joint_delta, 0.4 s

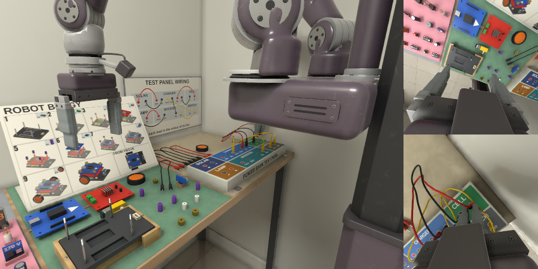R joints 28 39 40 100 0 -11 0, 368 -354 87, 18 -10 -98, -47 -88 0, 11. L joints 41 8 44 101 0 27 -23, 309 400 233, 1 0 -100, 30 -95 0, 94. Torso joints 831. Base. Camera -158 550 358, 68 -68 -27, -70 -71 1

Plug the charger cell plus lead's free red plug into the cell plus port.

R501490531517497415502498 L501499500501500500499500
